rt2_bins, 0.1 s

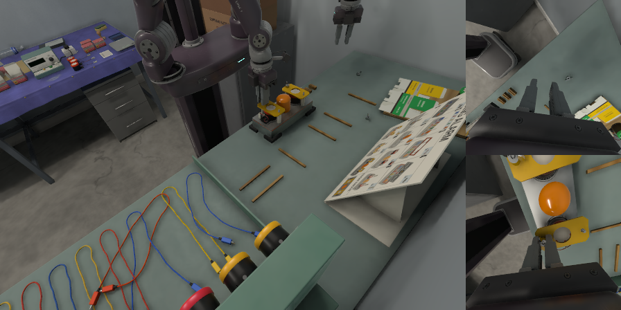R 308 28 113, 0 0 -100, 99 -11 0, 12. L 309 492 150, 0 0 -100, 77 64 0, 27. Base. Camera 807 -448 618, -56 34 -75, 64 76 -13

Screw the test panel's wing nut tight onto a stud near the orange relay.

0 128 128 128 128 128 92 255 128 128 128 128 128 128 183 128 128 128
